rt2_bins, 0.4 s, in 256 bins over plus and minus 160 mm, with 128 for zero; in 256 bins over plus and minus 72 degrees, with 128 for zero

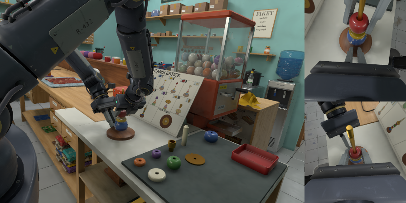R 515 83 97, 12 70 -70, 99 -17 0, 38. L 506 130 34, 14 -64 -76, -98 -21 0, 13. Base. Camera 103 -543 355, 66 71 -26, 75 -66 9

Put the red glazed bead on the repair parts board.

0 128 128 194 128 128 128 181 128 128 128 128 128 128 226 128 128 128
